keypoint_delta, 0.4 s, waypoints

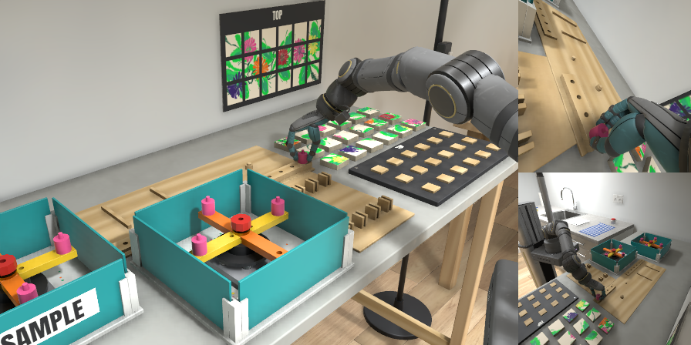R 98 451 1025, 0 100 0, -93 0 36, 15, tips 13 25 104, 20 54 105, 5 53 106. Base. Camera 478, 0 43 90, 100 0 0

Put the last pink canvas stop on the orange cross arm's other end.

R500485499486501505514501495t501509498i499496499m500494498 B500500500
